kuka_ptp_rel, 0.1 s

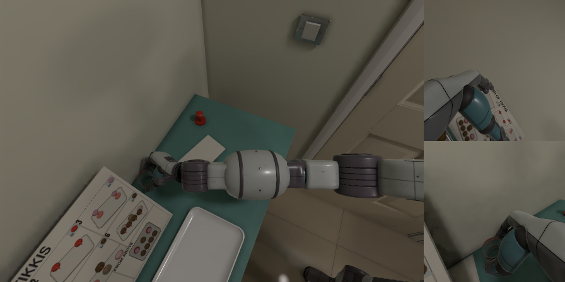R joints 49 7 -38 61 -4 -48 99, 942 -17 38, 47 49 -73, 72 -69 0, 35, tips 22 18 153, 22 93 155, 9 54 89. L joints -4 56 -2 102 38 16 103, 641 442 251, 60 -79 11, -78 -61 -14, 119, tips 21 13 152, 30 -130 154, 6 -130 154. Torso joints 568. Base. Camera 578 120 767, 26 -44 -86, -89 -45 -4

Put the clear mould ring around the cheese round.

R: PTP_REL {A1 0.25, A2 0.73, A3 -0.56, A4 1.59, A5 0.88, A6 -1.38, A7 0.06}
R: GRIP(19.4)
R: SET_middle({middle_x 0.0, middle_y 0.0, middle_z -1.1})
